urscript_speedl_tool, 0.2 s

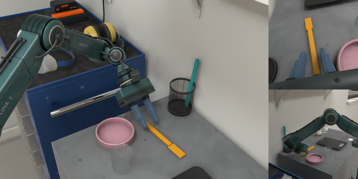R 48 581 620, 45 67 -59, -79 0 -61, 32. Camera 610, 0 60 80, 100 0 0

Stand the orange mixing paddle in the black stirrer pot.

speedl(in_tool([-0.020, -0.001, 0.039, 0.00, 0.00, 0.00]), a=5)
rq_move(181)
